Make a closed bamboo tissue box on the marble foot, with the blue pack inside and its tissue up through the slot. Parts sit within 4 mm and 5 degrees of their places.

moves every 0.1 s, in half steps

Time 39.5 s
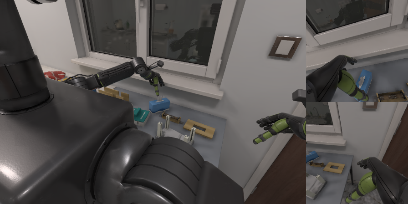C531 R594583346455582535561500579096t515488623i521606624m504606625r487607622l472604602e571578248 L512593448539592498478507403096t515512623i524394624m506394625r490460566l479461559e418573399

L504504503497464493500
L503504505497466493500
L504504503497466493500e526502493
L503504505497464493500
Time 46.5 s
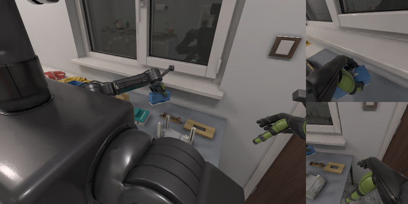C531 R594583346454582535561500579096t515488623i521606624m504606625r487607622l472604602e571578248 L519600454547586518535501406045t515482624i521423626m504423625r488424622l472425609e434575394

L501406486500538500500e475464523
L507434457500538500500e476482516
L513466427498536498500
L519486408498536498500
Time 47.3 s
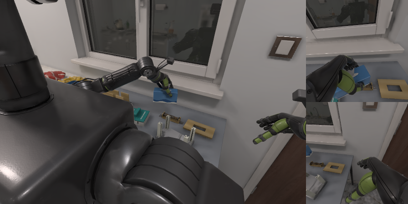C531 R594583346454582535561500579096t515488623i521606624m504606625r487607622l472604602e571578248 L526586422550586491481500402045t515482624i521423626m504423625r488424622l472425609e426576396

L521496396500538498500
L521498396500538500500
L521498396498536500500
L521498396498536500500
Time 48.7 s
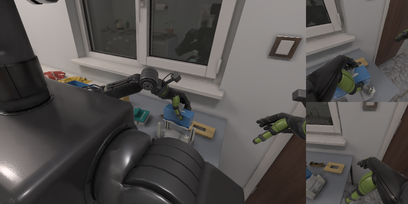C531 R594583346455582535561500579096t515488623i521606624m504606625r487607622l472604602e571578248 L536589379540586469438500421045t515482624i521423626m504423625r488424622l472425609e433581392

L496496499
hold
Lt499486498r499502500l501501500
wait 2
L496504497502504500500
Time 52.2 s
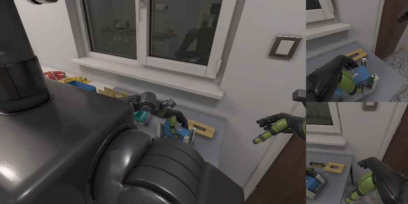C531 R594583346455582535561500579096t515488623i521606624m504606625r487607622l472604602e571578248 L535613378538586467434501425061t515490625i521414626m504415625r487415622l472414610e426593386

hold
Lt500501500i500501500
hold
L498496500
hold
L498488500e503490507
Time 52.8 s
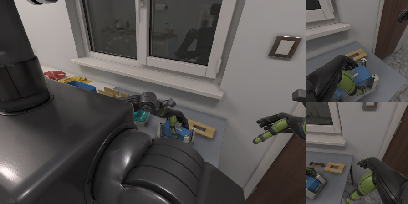C531 R594583346455582535561500579096t515488623i521606624m504606625r487607622l472604602e571578248 L535613378538586467434501425064t515493625i521414626m504413625r487413622l472412609e426593386

L498458500e509476514
L496428501
L496414501
L489416506
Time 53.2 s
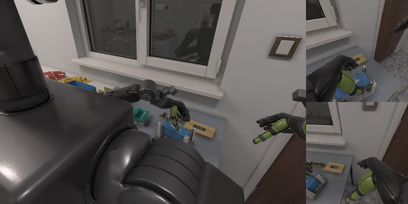C531 R594583346455582535561500579096t515488623i521606624m504606625r487607622l472604602e571578248 L535598378539586467434501425064t515493625i521414626m504413625r487413622l472412609e429587390

L466432526
L441454549t500503500i500497500m500497500r500497500l500497499
L424474562
L424486560m500498500e426488521
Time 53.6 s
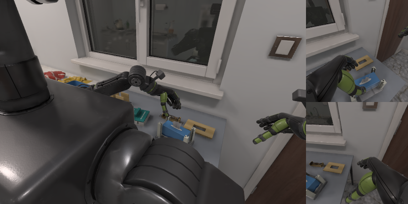C531 R593583346455582535561500579096t515488623i521606624m504606625r487607622l472604602e571578248 L522590389539586467434501425069t515495625i521411626m504411625r487411622l472409609e420582395

L452494537
hold
hold
hold
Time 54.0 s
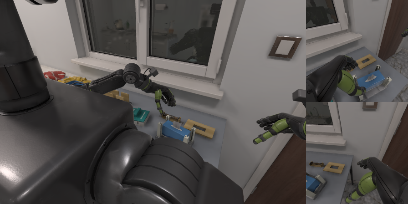C531 R594583346454582535561500579096t515488623i521606624m504606625r487607622l472604602e571578248 L519589392539586467434501425070t515496625i521411626m504411625r487410622l472409608e414581396

hold
hold
Li500499500m500501500
Lt500504500i499495500m500513496r500507499l500501501
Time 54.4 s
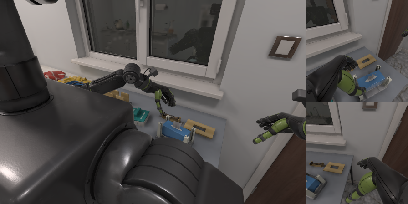C531 R593583346455582535561500579096t515488623i521606624m504606625r487607622l472604602e571578248 L518589392539586467434501425070t515496625i521410626m504412625r487411622l472409608e414581396

Lt500510500i497489500m501534481r501528491l502517502
Lt500514499i495486498m502540463r502546467l506545491
Lt501512498i496490497m502530460r502540452l507551465
Lm501513472r502518459l503531451
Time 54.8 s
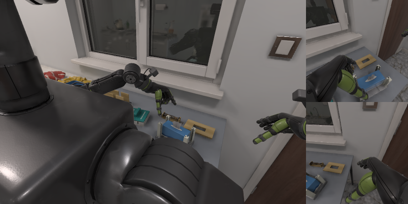C531 R594583346455582535561500579096t515488623i521606624m504606625r487607622l472604602e571578248 L519589392538586467434501425069t515510624i516398625m506455585r489459581l479461587e414581396

Lt500503499r501504477l500508463
Lm500501494l499498484
Lm500500496r500501497
Lr500500498l501499498
L496498501t500496501i499501500
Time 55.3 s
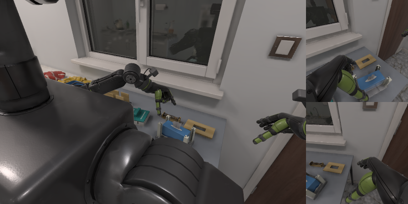C531 R594583346455582535561500579096t515488623i521606624m504606625r487607622l472604602e571578248 L519589392538586467434501425069t515512623i515399625m506457575r490460567l478461561e414581396

L471498521500496500500t500483501i499511500
L437502548500494500500i500510500
L417504565500492500500t500487500i500508499
L412504568500490502500t500487500i500509499
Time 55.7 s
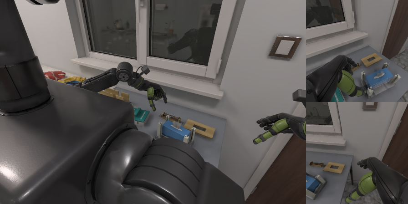C531 R593583346454582535561500579096t515488623i521606624m504606625r487607622l472604602e571578248 L508590400540586469437501423047t515496624i515410625m506457575r490460566l479461560e403581397

L414502568500490502500t500485500i500511500
L417502567498492502500t500486500i500512500
L414504568498492502500t500490500i500512500
L414504568500492500500t500492500i500512500e427482487
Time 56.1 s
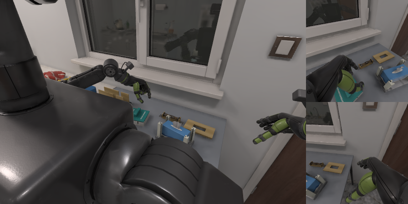C531 R594583346455582535561500579096t515488623i521606624m504606625r487607622l472604602e571578248 L490591415541586470442499418024t515480624i515424625m506457575r490460566l479461560e386580395

L414504568500492500500t500492500i500512500
L412502568500490502500t500491500i500512500
L412504568500490502500t500492500i500506500
L414504568500490500500t500497500i500504500
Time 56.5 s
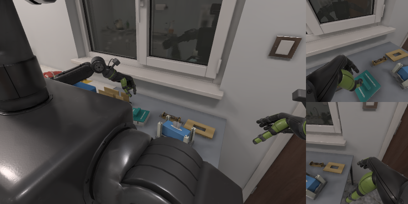C531 R593583346455582535561500579096t515488623i521606624m504606625r487607622l472604602e571578248 L471592430542587473448499415008t515470624i515437626m506457575r490460566l479461560e372576391

L414504568500492502500
L414504568500492502500t500496498i501508498m500499499r500500499l500500499
L414504568500490502500t500499500i500502500m500499500r500499500l500501500
L414504568500490502500t501495499i501506498m500500499r500500499l500500499
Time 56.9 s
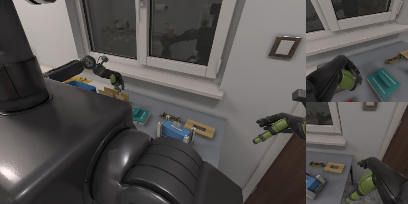C531 R593583346455582535561500579096t515488623i521606624m504606625r487607622l472604602e571578248 L453593445543587475453498411002t515467623i516442625m506456574r490460565l479461559e365573388

L415504566500490500500t501491498i501508497m500500497r500500497l501500497
L415504566500490502500t500500501i500497501m500500501r500500501l501500500
L417510565500492502500m500500501l500500501
L422518563500492502500r500500502
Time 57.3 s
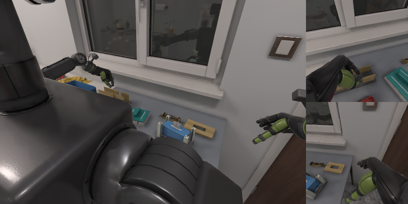C531 R593583346455582535561500579096t515488623i521606624m504606625r487607622l472604602e571578248 L435594459544587478459497409001t515465624i516442625m506456574r490460566l479461559e362571387

L429534555500490502500
L442548545500492502500t500501500e506504501
L464542527500494500500
L486516509
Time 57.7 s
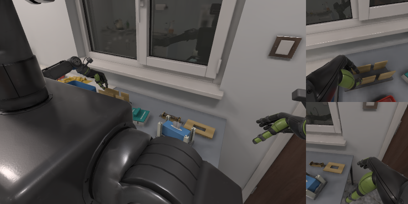C531 R593583346455582535561500579096t515488623i521606624m504606625r487607622l472604602e571578248 L423603469545587479464496407004t515467625i516440626m506456574r490460566l478461559e364572387

hold
L498496498
hold
L498510498
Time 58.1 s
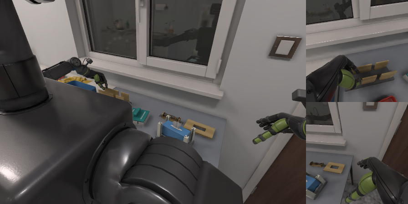C531 R593583346455582535561500579096t515488623i521606624m504606625r487607622l472604602e571578248 L423603469545587480465497406004t515467625i516440626m506456574r490460566l478461559e363572387

L496526497500502500500t500497500i500503500
L496532497t500494500i500506500
L498528498i500507500
L498518498t500494500i501507500
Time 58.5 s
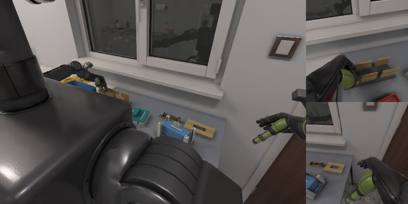C531 R593583346455582535561500579096t515488623i521606624m504606625r487607622l472604602e571578248 L422609469545587479464496407000t515462625i516444626m506456574r490460566l478461559e364574387

Lt500495500i501505499
Lt500497499i501505498
Lm500500498r500500498l501500499
Lm500500497l501500498
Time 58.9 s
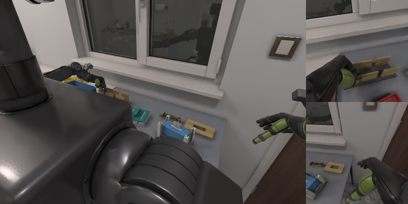C531 R593583346455582535561500579096t515488623i521606624m504606625r487607622l472604602e571578248 L422610469545587479464497407000t515464625i517448626m506456574r490460566l479461559e364575386

Lt501495498i500501499r500500498
hold
Lt501494498m500500499r500499498l500499499
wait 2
L500498498
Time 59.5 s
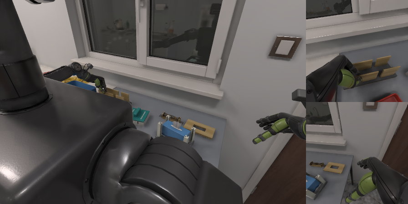C531 R593583346455582535561500579096t515488623i521606624m504606625r487607622l472604602e571578248 L422610469545587479464496407000t515464625i517449625m506456571r490459562l479460557e364575386

hold
L500498498
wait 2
L500478498
L500454498
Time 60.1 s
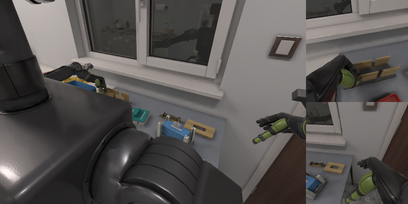C531 R593583346455582535561500579096t515488623i521606624m504606625r487607622l472604602e571578248 L423609469545587479464496407000t515464625i517449625m506456571r490459562l479460557e364574387

L498424500502502500500
L498404500
L500394500500504500500
L507398493
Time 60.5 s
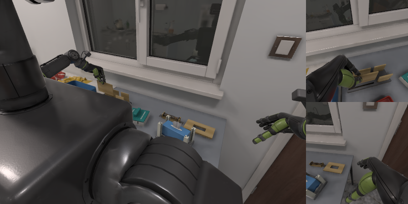C531 R593583346455582535561500579096t515488623i521606624m504606625r487607622l472604602e571578248 L423590469544587479462497407000t515464625i517449625m506456571r490459562l479460557e364568389

L530418474500504500500
L551442451500504500500e492482500
L566468436500504500500
L574486430500504500500
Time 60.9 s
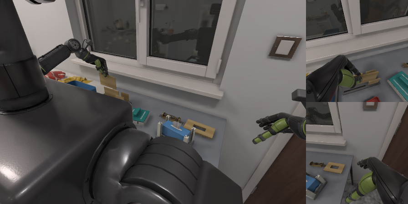C531 R593583346455582535561500579096t515488623i521606624m504606625r487607622l472604602e571578248 L433577460543587478460497408000t515464625i517449625m506456571r490459562l479460557e363564390

L576500428498504500500
L578500428498504498500
L578498428500504498500
L576496428500504498500
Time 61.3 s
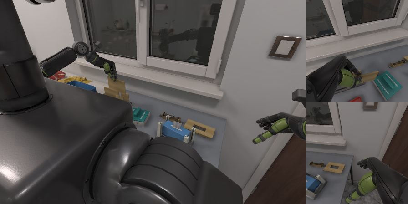C531 R593583346455582535561500579096t515488623i521606624m504606625r487607622l472604602e571578248 L450578445543587477458497409000t515464625i517449625m506456571r490459562l479460557e364567390

L577498426500504500500
L577500426500504500500
L576498428498504500500e537506518
L576498428498504500500
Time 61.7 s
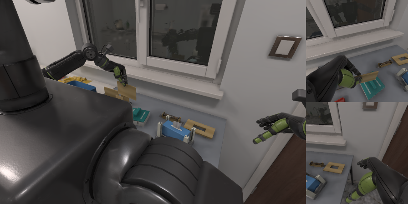C531 R593583346455582535561500579096t515488623i521606624m504606625r487607622l472604602e571578248 L467578429542587476456497410000t515464625i517449625m506456571r490459562l479460557e371569393

L576498428500504498500
L576498428500504498500
L574498428500504500500
L574498428500504500500
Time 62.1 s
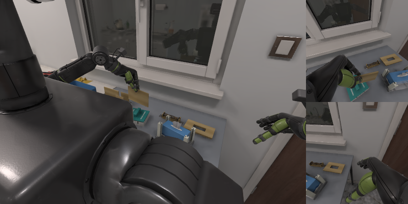C531 R593583346455582535561500579096t515488623i521606624m504606625r487607622l472604602e571578248 L484578414542587475453497412000t515464625i517449625m506456571r490459562l479460557e383571397

L574498430500504500500
L574498428
L574498428500504500500e583500511
L574498428e587496506
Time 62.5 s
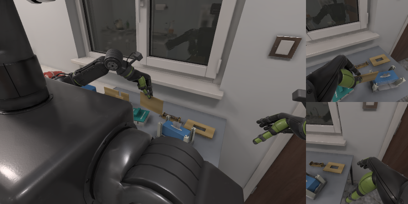C531 R594583346455582535561500579096t515488623i521606624m504606625r487607622l472604602e571578248 L500579399541588474451497413000t515464625i517449625m506456571r490459562l479460557e401572400

L574498428500504500500
L574498430
L569506435500502498500
L559512443500502498500
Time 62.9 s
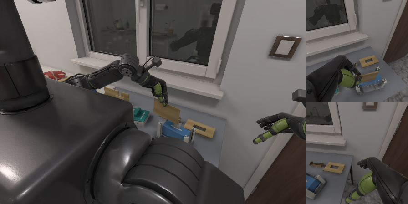C531 R594583346455582535561500579096t515488623i521606624m504606625r487607622l472604602e571578248 L517579384540588473449497414000t515464625i517449625m506456571r490459562l479460557e420572399

L542524456
L526530471
L511520486
L501506496
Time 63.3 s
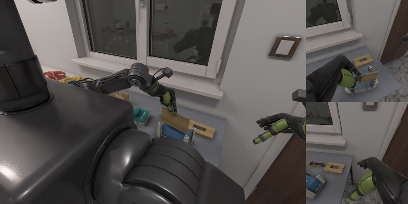C531 R594583346455582535561500579096t515488623i521606624m504606625r487607622l472604602e571578248 L524585378540588473449497414000t515464625i517449625m506456571r490459562l479460557e427575396

hold
hold
hold
hold
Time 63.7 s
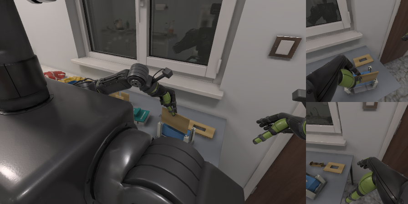C531 R593583346455582535561500579096t515488623i521606624m504606625r487607622l472604602e571578248 L524585378540587473449497414000t515464625i517449625m506456571r490459562l479460557e427576396

hold
L496498499
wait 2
L495504495
L493510493500502500500
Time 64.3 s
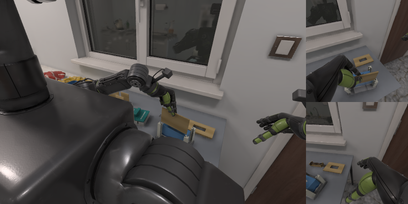C531 R594583346455582535561500579096t515488623i521606624m504606625r487607622l472604602e571578248 L524586377540587473449497414000t515464625i517449625m506456571r490459562l479460557e427576396

L493508494
hold
hold
hold
L498498500498498498500
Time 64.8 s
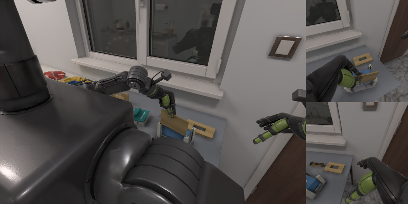C531 R594583346455582535561500579096t515488623i521606624m504606625r487607622l472604602e571578248 L523587377540588473448497415000t515464625i517449625m506456571r490459562l479460557e426577396

L496498501496498497500
hold
hold
L498502500
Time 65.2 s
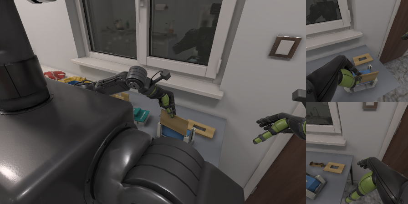C531 R593583346455582535561500579096t515488623i521606624m504606625r487607622l472604602e571578248 L523587377541587472449496414000t515464625i517449625m506456571r490459562l479460557e426578396

L498506500e498498502
L498506500
L498504500500500498500
hold
